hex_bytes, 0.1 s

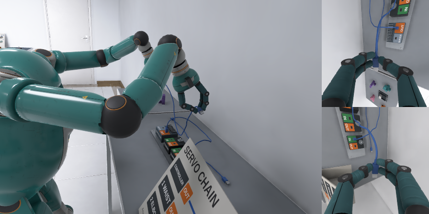R 143 263 740, 49 86 16, 82 -51 24, 7, tips 0 -13 145, 12 10 146, -12 12 147. L 24 270 1148, 48 86 15, -83 51 -24, 7, tips 0 14 145, 12 -8 146, -12 -11 147. Base. Camera 582, 2 34 94, 100 -5 0

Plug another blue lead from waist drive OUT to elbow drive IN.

8037F380A7AE83B87FFFF80080080080080080080080080082781480684983C780FFF800800800800800800800800800800800800
